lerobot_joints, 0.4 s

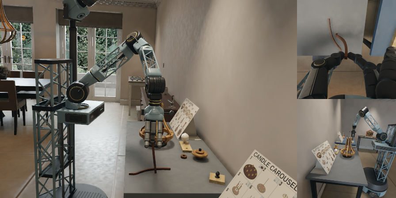R joints -15 45 -64 109 48 59 13, 587 -322 239, 0 0 -100, 11 -99 0, 6, tips 0 -17 176, 30 118 163, 0 12 178, -30 112 167. Torso joints 493. Base. Camera 655 -1475 674, -8 98 -20, 99 10 5
{"j1.pos": -14.5, "j2.pos": 45.4, "j3.pos": -64.3, "j4.pos": 108.6, "j5.pos": 48.4, "j6.pos": 59.1, "j7.pos": 12.7, "grip.pos": 4, "thumb_x.pos": 0.0, "thumb_y.pos": -17.2, "thumb_z.pos": 175.7, "index_x.pos": 30.3, "index_y.pos": 117.8, "index_z.pos": 163.1, "middle_x.pos": 0.0, "middle_y.pos": 12.2, "middle_z.pos": 177.5, "ring_x.pos": -30.3, "ring_y.pos": 112.2, "ring_z.pos": 167.3, "t1.pos": 492.7, "forward.pos": 0.0, "left.pos": 0.0, "turn_left.pos": 0.0}

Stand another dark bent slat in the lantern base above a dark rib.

{"j1.pos": -27.9, "j2.pos": 46.2, "j3.pos": -71.3, "j4.pos": 107.3, "j5.pos": 49.3, "j6.pos": 65.3, "j7.pos": 38.1, "grip.pos": 0, "thumb_x.pos": 0.0, "thumb_y.pos": -15.1, "thumb_z.pos": 175.1, "index_x.pos": 30.3, "index_y.pos": 118.0, "index_z.pos": 163.0, "middle_x.pos": 0.0, "middle_y.pos": 8.7, "middle_z.pos": 176.6, "ring_x.pos": -30.3, "ring_y.pos": 117.7, "ring_z.pos": 162.4, "t1.pos": 492.1, "forward.pos": 0.0, "left.pos": 0.0, "turn_left.pos": 0.0}
